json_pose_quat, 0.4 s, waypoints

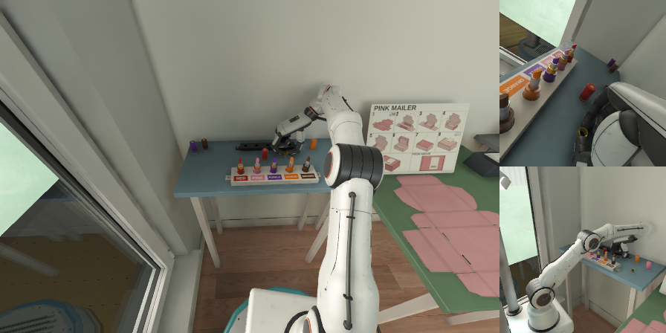R 685 91 0, -11 3 -99, -15 99 5, 6, tips 24 46 154, 25 84 156, 9 62 100, -14 58 89, -30 56 80. Base. Camera 25 168 515, 73 10 -68, 13 -99 0
{"arm": {"position": [0.685, 0.091, 0.000], "rotation": [0.054, 0.077, -0.995, -0.020], "gripper": 0.006, "thumb": [0.024, 0.046, 0.154], "index": [0.025, 0.084, 0.156], "middle": [0.009, 0.062, 0.100], "ring": [-0.014, 0.058, 0.089], "little": [-0.030, 0.056, 0.080]}, "base": [0.000, 0.000, 0.000]}

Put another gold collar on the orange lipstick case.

{"arm": {"position": [0.662, 0.088, 0.031], "rotation": [0.049, -0.049, -0.997, -0.026], "gripper": 0.002, "thumb": [0.024, 0.049, 0.154], "index": [0.026, 0.083, 0.156], "middle": [0.009, 0.062, 0.099], "ring": [-0.014, 0.059, 0.087], "little": [-0.030, 0.056, 0.079]}}
